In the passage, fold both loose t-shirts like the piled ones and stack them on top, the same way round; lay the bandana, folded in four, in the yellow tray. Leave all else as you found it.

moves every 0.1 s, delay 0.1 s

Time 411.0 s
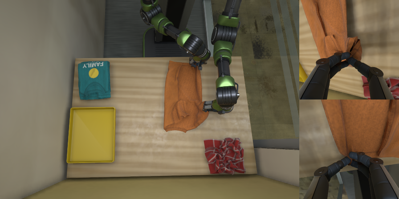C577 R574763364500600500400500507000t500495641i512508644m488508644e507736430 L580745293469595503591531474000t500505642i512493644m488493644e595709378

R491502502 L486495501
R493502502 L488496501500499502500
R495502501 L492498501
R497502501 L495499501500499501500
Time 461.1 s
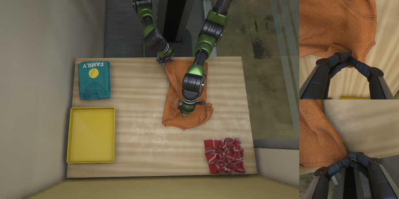C577 R526760368500600500401500513000t500494642i512506644m488507644e495737449 L546744293496600501503501400000t500505642i512493645m488494644e580712387

R499500504 L480485505500498502500
R498500505 L479486506500498502500
R498501506500499500500 L478487506500498502500
R498501507 L476488506500498502500
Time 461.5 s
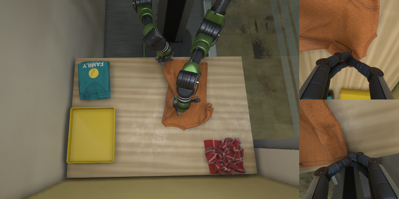C577 R525760369500600500401500513000t500494642i512506644m488507644e495737450 L539739295494600501505501400000t500505642i512493645m488494644e578711386

R498501506500498500500 L475489506501498503500
R497500505500498500500 L476492505
R497501504500498500500 L476495503500499503500
R496501502500498500500 L475499502500499503500
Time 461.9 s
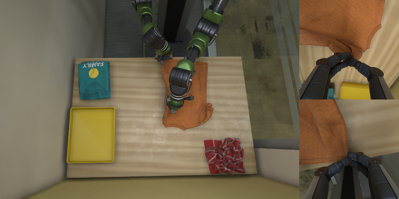C577 R524760371500600500401500511000t500494642i512506644m488507644e494737452 L529735296491600501507502400000t500505642i512493645m488494644e572707385

R494502501500498500500 L475502501499499503500
R493503499500498500500 L474505501499499503500
R491504499500498500500 L475506500499500503500
R490504499500498501500 L475508500499500504500
